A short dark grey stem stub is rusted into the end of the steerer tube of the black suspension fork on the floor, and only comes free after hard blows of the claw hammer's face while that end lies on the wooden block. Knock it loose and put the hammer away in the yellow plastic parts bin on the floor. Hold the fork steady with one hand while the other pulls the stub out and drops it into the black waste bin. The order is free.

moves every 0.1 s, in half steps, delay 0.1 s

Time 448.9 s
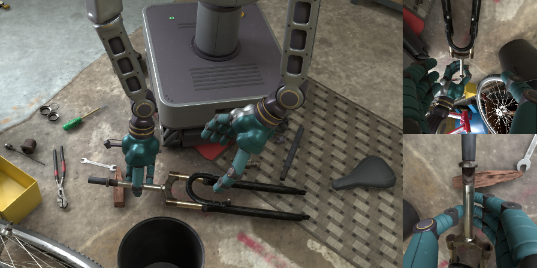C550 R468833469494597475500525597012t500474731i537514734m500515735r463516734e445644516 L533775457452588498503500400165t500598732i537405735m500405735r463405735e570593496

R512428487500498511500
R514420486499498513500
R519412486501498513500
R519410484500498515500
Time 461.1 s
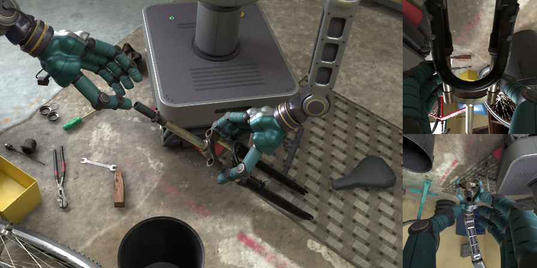C550 R465709459575566503496500600043t500463732i537535734m500534734r463534735e380587547 L537776462434575498503500400125t500582732i537428735m500428735r463424735e594604499

R542532504t500503500i500498500m500498500r500498500
R536526502t500499501i500499501m500500501r500500501
R532520502t500501500i500499499r500499500
R523514501t500499500i500499500m500499500r500501500
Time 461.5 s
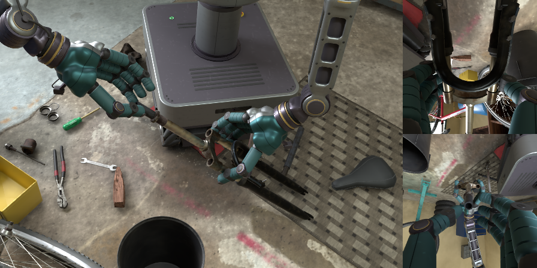C550 R474716459576565503497500600039t500466731i537533735m500534734r463533735e383593544 L537776462434575498503500400125t500582732i537428735m500428735r463424735e594604498

R513506501m500499500r500500499
Rr500501500
Rr500500501
Rr500500501
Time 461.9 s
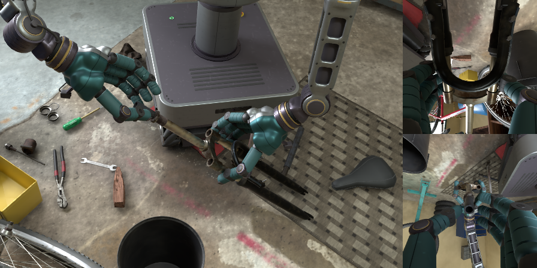C550 R477719459575566502497500600040t500465731i537533735m500533734r463533734e384594543 L537776462434575498503500400125t500582732i537428735m500428735r463424735e594604498

hold
Rt500504500i500495500m500495500r500495499
R499498502
Ri500495500m500495500r500494499
Rt500504500i500495500m500495500r500495500
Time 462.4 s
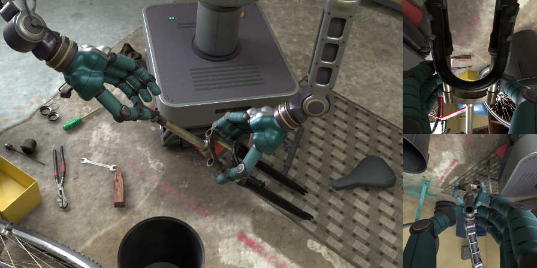C550 R477719459575566502497500600034t500467731i537529735m500530735r463530735e384594543 L537776462434575498503500400125t500582732i537428735m500428735r463424735e594604498

Rt500504500i500495500m500495500r500496500
Ri500495500m500495500r500496500
Rt500504500i500495500m500495500r500495500
Rt500504500i500495500m500495500
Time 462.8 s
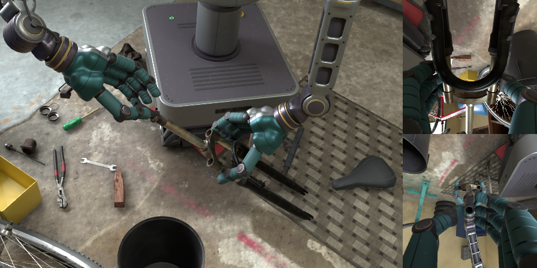C550 R477719459575566502497500600025t500471731i537524735m500524735r463525734e384595543 L537776462434575498503500400125t500582732i537428735m500428735r463424735e594604498

Ri500495500m500495500r500496500
Rt500504501i500495500m500495500r500495500
Rt500504501i500495500m500495500
Rt500504500i500495500m500495500r500495500
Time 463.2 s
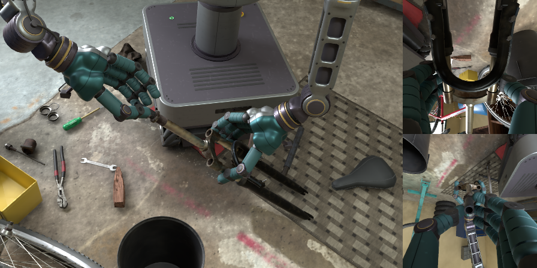C550 R477719459575566502497500600015t500475731i537518735m500519735r463520734e384595543 L537776462434575498503500400125t500582732i537428735m500428735r463424735e594604498

Rt500499500i500495500m500499500r500495500
Ri500495500m500500499r500495500
Ri500495500r500495500
Rr500495500
